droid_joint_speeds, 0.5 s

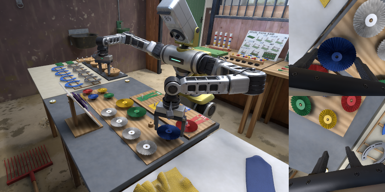R joints 131 72 -123 104 -77 93 -12, 401 -381 120, 0 0 -100, 64 -77 0, 48. L joints 105 60 -106 104 -83 86 -108, 435 291 57, 0 0 -100, 49 -87 0, 102. Torso joints 312. Base. Camera 893 721 537, -54 -71 -45, -80 60 0

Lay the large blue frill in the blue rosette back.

[0.00, 0.00, 0.00, 0.00, 0.00, 0.00, 0.00, 0.56, 0.16, -0.04, 0.05, 0.56, 0.13, 0.05, 0.59, 0.09, -0.002, 0.000, 0.000, 0.000]
